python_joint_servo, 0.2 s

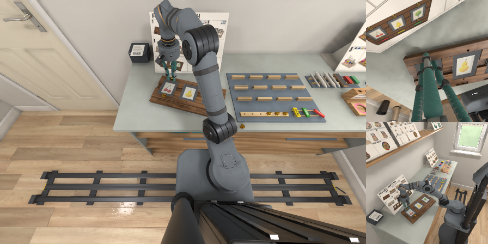R joints -13 -18 34 67 -28 95 -13, 576 253 44, 0 0 -100, 25 -97 -1, 26. Torso joints 550. Base. Camera 4 171 564, 46 1 -89, 3 -100 0
arm.servo_j([-0.220, -0.319, 0.587, 1.164, -0.497, 1.665, -0.221])
arm.gripper.move(0.026)
torso.move(0.550)
base.move(0.000, 0.000, 0.000)

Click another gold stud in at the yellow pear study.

arm.servo_j([-0.226, -0.311, 0.586, 1.142, -0.511, 1.697, -0.236])
